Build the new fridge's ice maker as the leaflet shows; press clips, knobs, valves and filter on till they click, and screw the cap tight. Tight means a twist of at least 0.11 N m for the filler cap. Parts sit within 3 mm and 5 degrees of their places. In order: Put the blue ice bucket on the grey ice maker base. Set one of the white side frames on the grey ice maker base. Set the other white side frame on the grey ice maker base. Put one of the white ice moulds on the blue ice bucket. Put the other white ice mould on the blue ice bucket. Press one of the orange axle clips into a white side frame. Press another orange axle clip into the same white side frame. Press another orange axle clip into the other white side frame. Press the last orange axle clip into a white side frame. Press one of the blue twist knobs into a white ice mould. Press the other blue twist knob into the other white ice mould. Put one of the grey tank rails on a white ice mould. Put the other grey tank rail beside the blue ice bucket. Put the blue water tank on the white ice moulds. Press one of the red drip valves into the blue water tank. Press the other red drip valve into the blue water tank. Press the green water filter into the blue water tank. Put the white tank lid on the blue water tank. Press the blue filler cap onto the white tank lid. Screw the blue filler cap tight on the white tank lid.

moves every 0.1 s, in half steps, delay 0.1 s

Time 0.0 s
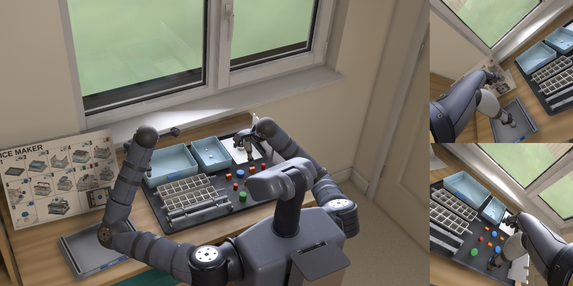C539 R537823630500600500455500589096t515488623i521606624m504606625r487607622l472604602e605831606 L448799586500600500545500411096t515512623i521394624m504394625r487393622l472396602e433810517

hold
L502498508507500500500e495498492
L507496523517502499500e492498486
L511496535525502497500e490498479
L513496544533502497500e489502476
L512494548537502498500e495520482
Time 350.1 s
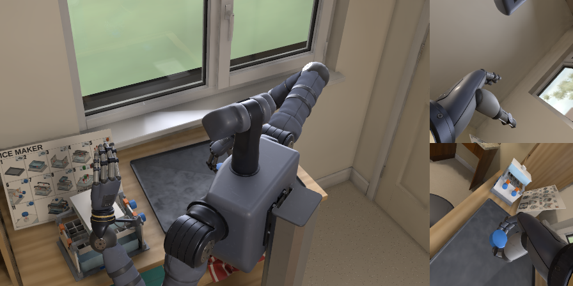C539 R514838628499600499414498449036t515521624i524572625m506571624r490543556l478542551e590737633 L432735520463453580451583526096t515512623i521394624m504394625r487393622l472396602e477834451

R434464455500478500500e515628502 Le493502500
R452478464500486500500e515662488
R458482469502490501500e495654482
R453484463500488500500t503519496i498489498m500493499e463642484
R432480450501482498500e419630493
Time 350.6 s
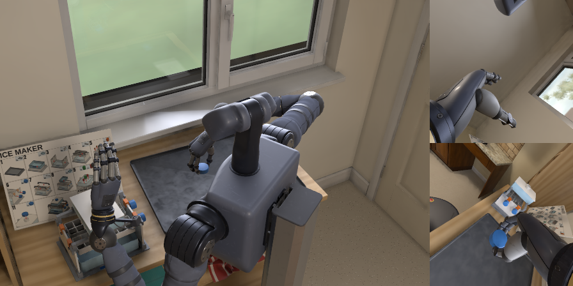C539 R497830616499600498425499434036t515521624i524572625m506571624r490543556l478542551e591771632 L432735520463453580451583526096t515512623i521394624m504394625r487393622l472396602e477833451

R413478443501476498500
R404478442500472500500
R402480445500470500500
R404482450500470500500
R404484453497472501500
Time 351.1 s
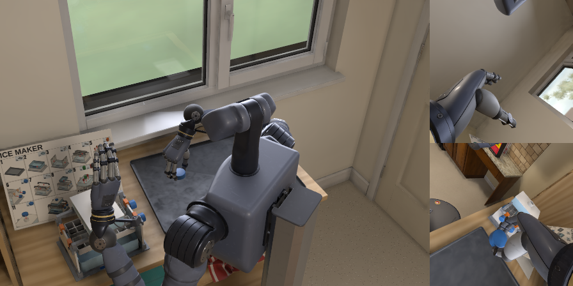C539 R474825602501600499442499419036t516521624i524572626m506571625r490543556l478542551e561798631 L432735520463453580451583526096t515512623i521394624m504394625r487393622l472396602e477834451

R401486454497474501500
R401486454499474502500
R401484454499474502500
R402484452499472502500t501519495m500493497
R404484450499470502500
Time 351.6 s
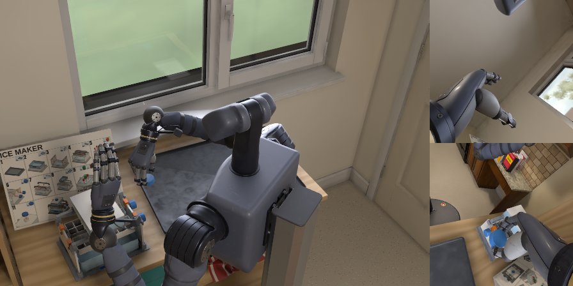C539 R447821589502600497465498406036t516521624i524572626m506571625r490543556l478542551e525800624 L432735520463453580451583526096t515512623i521394624m504394625r487393622l472396602e477834451

R406484447501474503500
R408480444502484504500
R413480440502492504500e416454449
R419480437502494504500e423448449
R432488443501496506500
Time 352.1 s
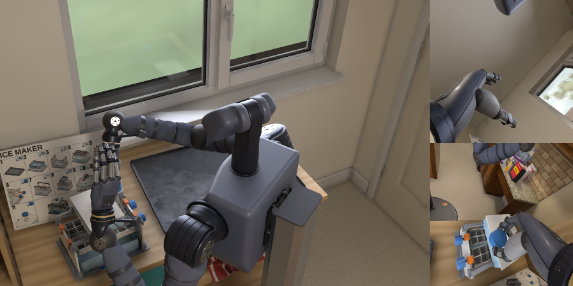C539 R420815572501600498485498401036t516521624i524573626m506571625r490543556l478542551e492786607 L432735519463453580451583526096t515512623i521394624m504394625r487393622l472396602e477834451

R452510460501498506500
R473522478501498503500
R490516494t500518496
R497504501
hold
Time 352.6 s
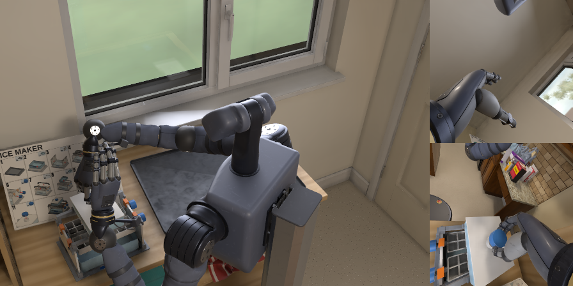C539 R410817564499600499488499401036t516521624i524573626m506571625r490543556l478542551e486783601 L432735519463453580451583526096t515512623i521394624m504394625r487393622l472396602e477834451

hold
hold
hold
R500502500
R500506500
R500510500501498498500
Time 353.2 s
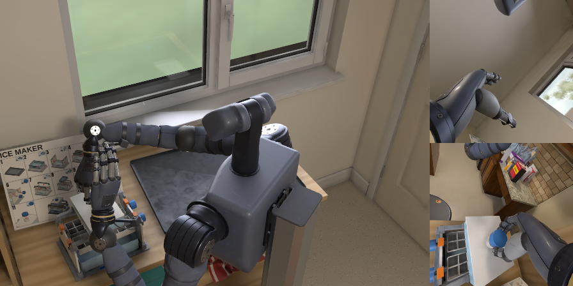C539 R410818564499600499488499401036t515521624i524572626m506571625r490543556l478542551e486784601 L432735519463453580451583526096t515512623i521394624m504394625r487393622l472396602e477834451

R500510500
R498510499
R500512500500498500500
R500512500
R500510500t503518496i498488497
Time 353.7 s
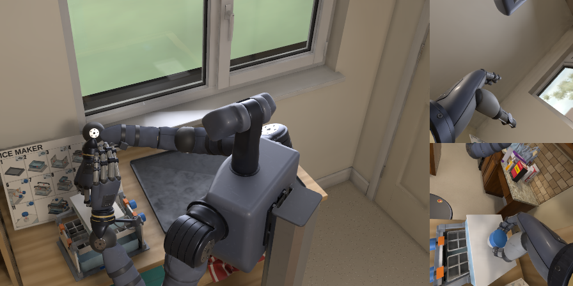C539 R410821564500600499489499401036t515521624i524572626m506571625r490543556l478542551e486784600 L432735519463453580451583526096t515512623i521394624m504394625r487393622l472396602e477834451

R500510500
R500510500
hold
hold
hold
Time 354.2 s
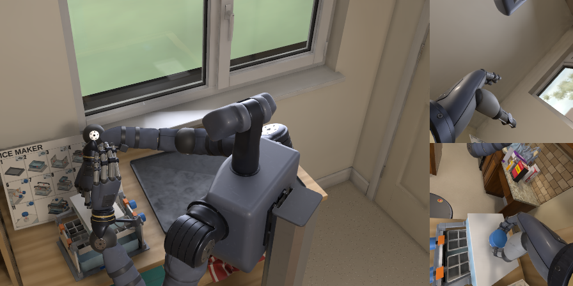C539 R410822564499600499490499401036t516521624i524572625m506570624r490543556l478542551e486785599 L432735519463453580451583526096t515512623i521394624m504394625r487393622l472396602e477833451

R499504502501514498500
R501504503501550498500
R501504503501580498500
R502504504500592500500
R501504503498586499500t501519496m500494499
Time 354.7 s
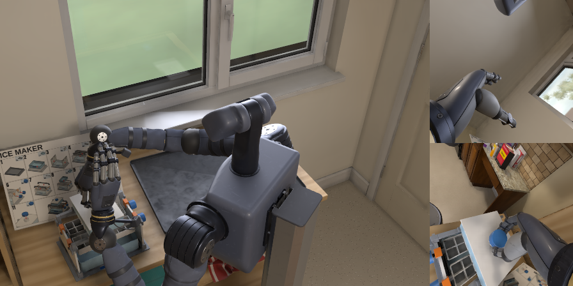C539 R410822564500600500450500413036t516521624i524572625m506570624r490543556l478542551e495792607 L432735519463453580451583526096t515512623i521394624m504394625r487393622l472396602e477834451

R500502500498552499500
hold
hold
hold
Rt501518496i499489498
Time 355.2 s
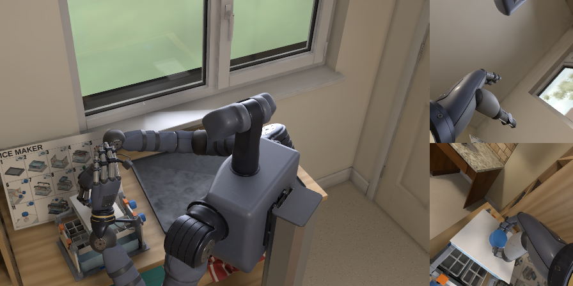C539 R410822564500600499426500433036t515521624i524572625m506571624r490543556l478542551e498794609 L432735519463453580451583526096t515512623i521394624m504394625r487393622l472396602e477834451

Rt500509498i499495499m500497499
Rt500499500i499500500m500501500
Rt500498500i500502500m500502500
Rt500498500i500503500m500503500
Rt500497500i500504500m500504500
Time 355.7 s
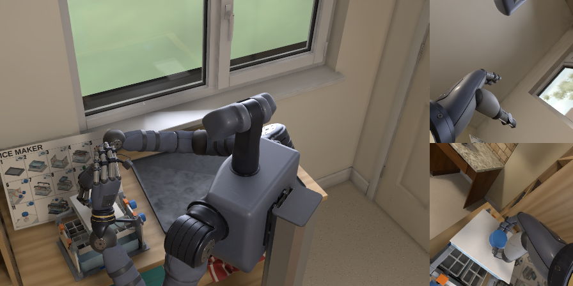C539 R410823564500600499426500433039t515518624i523573625m506572624r490543556l478542551e498794609 L432735519463453580451583526096t515512623i521394624m504394625r487393622l472396602e477834451

Rt500492500i500508500m500509500r500498502l500499502
Rt500492500i500508500m500510501r500499504l500499503
Ri500506500r500497504l501498506
Ri500503500r500499506l500500504
Rr500499503l500500502
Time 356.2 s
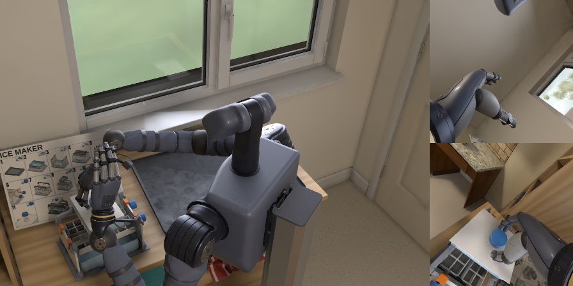C539 R410823564500600499426500433058t515510624i524583625m506583625r490541559l478540554e498794609 L432735519463453580451583526096t515512623i521394624m504394625r487393622l472396602e477834451

Rr500500502l500500502
Rr500500502
hold
Rr500500502l500500502
Rr500500502
hold
Rl501499501
R501500503
R502500504 L501500498 B500500502
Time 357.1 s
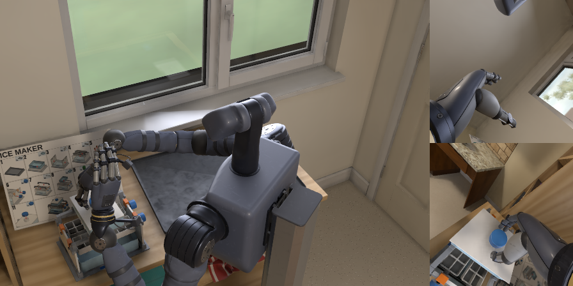C539 R410823564500600499426500433060t515509624i524584625m506584625r490540566l479539560e498794609 L432735519463453580451583526096t515512623i521394624m504394625r487393622l472396602e477834451

R502500504500502500500 L500500496 B500500505
R502500504 L499500494500498500500 B500500507
R503500507500502500500 L500500493 B500500509
R507500512500502500500 L500500493500498500500 B500500511
R507500514500504500500 L500500493500498500500 B500500514
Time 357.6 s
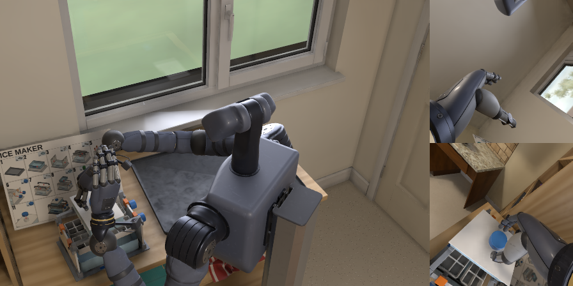C539 R409823563500600499426500432060t515509624i524584625m506584625r490540566l479539560e497794609 L432735516461453579450583524096t515512623i521394624m504394625r487393622l472396602e478834449

R509500518500504500500 L500500493500498500500 B500500515
R511500522500504500500 L500500493500498500500 B500500517
R513500526500506500500 L499500494 B500500518
R514500528500506500500e521510513 L501498496500498500500 B500500519
R514500531500508500500 L501500496 B500500520
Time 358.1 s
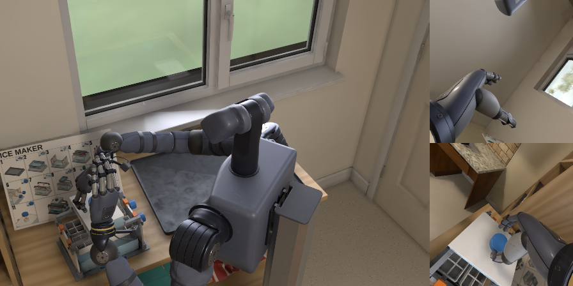C539 R409823561500600499428500431060t515509624i524584625m506584625r490540566l479539560e494795610 L431735506454453575448583520096t515512623i521394624m504394625r487393622l472396602e484833444

R515500532500508500500 L501500496 B500500522
R515500535500508500500 L499500494 B500500523
R516500537500508500500 L501500496500498500500 B500500523
R517500538500508500500 L500500497 B500500523
R521500540500508500500 B501500523
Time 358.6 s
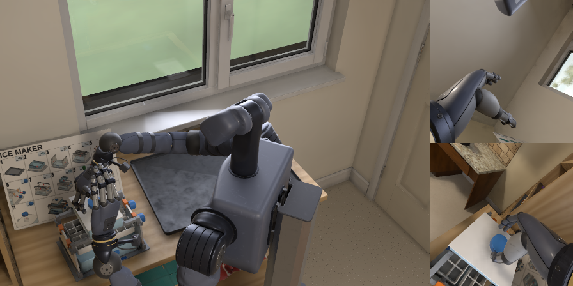C539 R408823560500600499428499431061t515508624i524584625m506584625r490540566l479539560e492797612 L432735497447453571446583515096t515512623i521394624m504394625r487393622l472396602e489833440

R520500540500510500500t501502501 B501500524
R516500541500510500500 B500500524
R517500540500508500500 B500500523
R519500540500508500500t500503500 B500500522
R519500540501510499500 L501500501 B500500521
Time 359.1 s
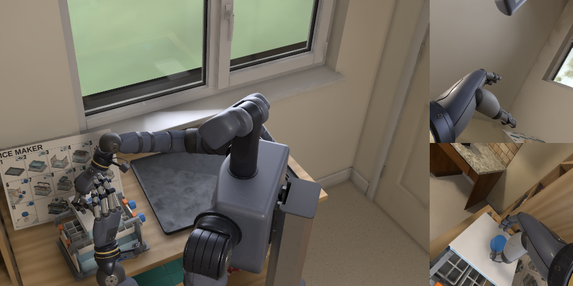C539 R408823560500600499428499430061t516509625i524584625m506584625r490540566l479539560e490797615 L432735488441453566445583510096t515512623i521394624m504394625r487393622l472396602e495833436

R518500541501510499500 L500500503 B500500520
R517500538500508500500 L498500504500502500500 B500500519
R517500535499508498500 B500500518
R515500534499508498500t499499500 L500498503 B500500516
R515500532500506500500 L501498504 B500500514
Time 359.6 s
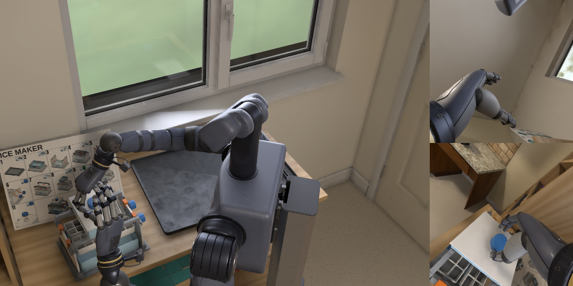C539 R408823561500600499427499431059t515510625i524584625m506584625r490540566l479539560e489797618 L434735480437453562445583506096t515512623i521394624m504394625r487393622l472396602e500833432

R514500527500506500500 L499500506500502500500 B500500513
R512500526500506500500 L499500506 B500500511
R510500523500504500500 L498500507 B500500509
R508500521500504500500 L498500507500502500500 B500500506
R507500517500504500500 L498500507 B500500504
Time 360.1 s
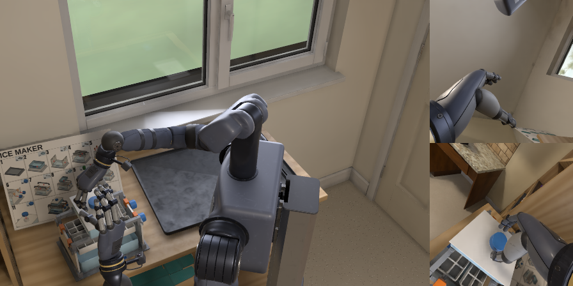C539 R409823562500600499427499432060t515510625i524584625m506584625r490540566l479539560e490796621 L435735478435453560445583505096t515512623i521394624m504394625r487393622l472396602e502833432

R507500513 L497500507500502500500
R506500508502502499500 L499500506
R504500505 L499500506500502500500
R502500503500502500500
hold
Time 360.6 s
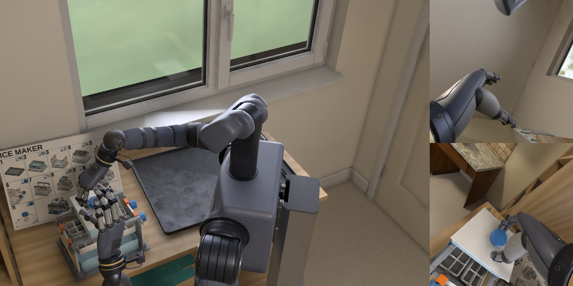C539 R410823564500600499426500433060t515510625i524584625m506584625r490540566l479539560e491796622 L434735479436453561445583506096t515512623i521394624m504394625r487393622l472396602e501833432

R501500502 L501500502
hold
L500500500
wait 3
L500498500
R500502500e502496499 L500492500e500492500
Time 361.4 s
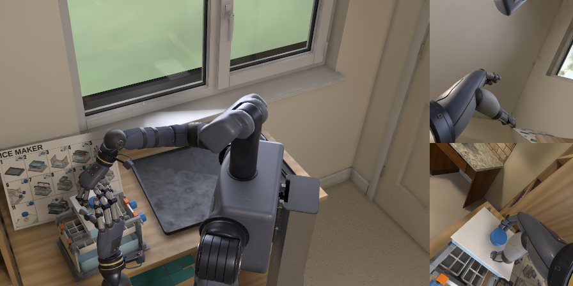C539 R410823565500600499425500434060t515510625i524584625m506584625r490540566l479539560e492796622 L434735479436453561445583506096t515512623i521394624m504394625r487393622l472396602e501833432

Re504490499 L500484500e501484502
Re506486498 L502478499e503478500
Re508482497 L502474499e503472500
Re509480496 L500468500e503468500
Re509476496 L500464500e501464502
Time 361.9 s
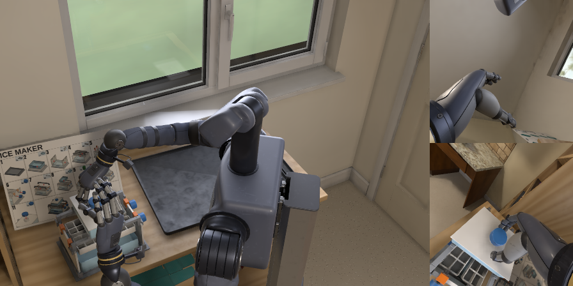C539 R410823565500600499425500434060t515510625i524584625m506584625r490540566l479539560e493793622 L434729479436453561445583506096t515512623i521394624m504394625r487393622l472396602e501829432

Re509474496 L500462500e500462500
Re509474496 L500460500e500460500
Re508474494 L501460502e500460500
Re508474494 L501462502e503460500
Re508474494 L500464500e503462500
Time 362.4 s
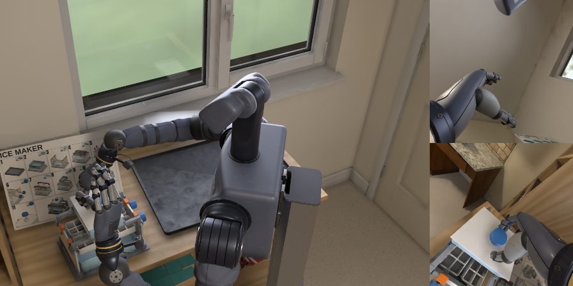C539 R410823565500600499425500434060t515510625i524584625m506584625r490540566l479539560e495786621 L434718479436453561445583506096t515512623i521394624m504394625r487393622l472396602e501818432

R500498500e506476495 L499468498e501466502
Re506482495 L500472500e500472500
Re505486496 L500476500e500478500
L502482499e500484500
L502490499e500492500
